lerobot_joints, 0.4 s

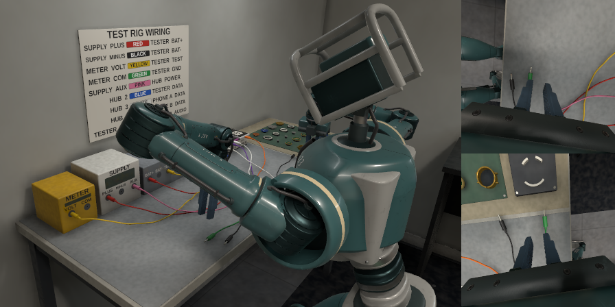R joints 93 94 -85 103 -98 97 -88, 353 -545 75, 3 -16 -99, -99 -11 -1, 21. L joints 120 23 -114 117 -71 79 -10, 360 91 76, 2 17 -99, 100 -7 1, 21. Torso joints 266. Base. Camera -198 774 611, 54 -75 -38, -80 -60 4
{"right_j1.pos": 92.8, "right_j2.pos": 93.7, "right_j3.pos": -85.2, "right_j4.pos": 103.0, "right_j5.pos": -98.0, "right_j6.pos": 97.0, "right_j7.pos": -87.9, "right_grip.pos": 19, "left_j1.pos": 120.5, "left_j2.pos": 23.4, "left_j3.pos": -113.8, "left_j4.pos": 116.7, "left_j5.pos": -70.7, "left_j6.pos": 78.7, "left_j7.pos": -10.1, "left_grip.pos": 19, "t1.pos": 266.5, "forward.pos": 0.0, "left.pos": 0.0, "turn_left.pos": 0.0}

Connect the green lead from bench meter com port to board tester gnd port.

{"right_j1.pos": 92.2, "right_j2.pos": 96.5, "right_j3.pos": -84.8, "right_j4.pos": 101.8, "right_j5.pos": -98.1, "right_j6.pos": 97.6, "right_j7.pos": -86.4, "right_grip.pos": 19, "left_j1.pos": 121.1, "left_j2.pos": 23.8, "left_j3.pos": -113.6, "left_j4.pos": 119.6, "left_j5.pos": -68.9, "left_j6.pos": 77.8, "left_j7.pos": -1.2, "left_grip.pos": 19, "t1.pos": 266.5, "forward.pos": 0.1, "left.pos": 0.1, "turn_left.pos": 0.0}
